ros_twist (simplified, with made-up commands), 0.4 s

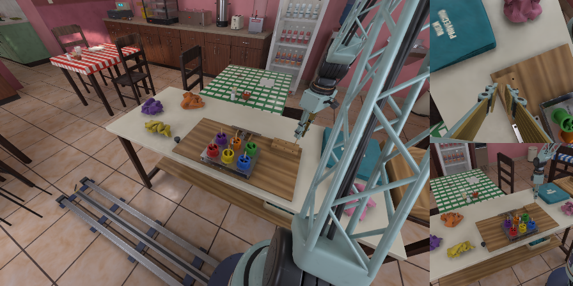R 488 -477 135, 0 0 -100, -18 98 0, 22. Base. Head -22 44. Camera 56 179 700, 66 -27 -70, -38 -93 0

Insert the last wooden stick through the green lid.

twist: {linear: {x: 0.000, y: 0.000, z: 0.000}, angular: {x: 0.00, y: 0.00, z: 0.00}}
gripper: {position: 0.000}
cmd_vel: {linear: {x: 0.000, y: 0.000}, angular: {z: 0.000}}
head: {pan: 0.00, tilt: 0.00}
